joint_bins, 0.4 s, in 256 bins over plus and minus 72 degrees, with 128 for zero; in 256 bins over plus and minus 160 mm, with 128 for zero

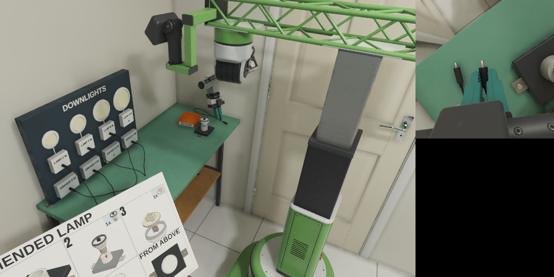R joints 79 77 -123 72 91 -75 -165, 617 -431 63, -33 10 -94, 33 94 -2, 11. Torso joints 592. Base. Camera -165 960 961, 44 -71 -55, -84 -54 2

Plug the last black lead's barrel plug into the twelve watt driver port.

134 147 139 149 137 121 155 0 129 128 128 128
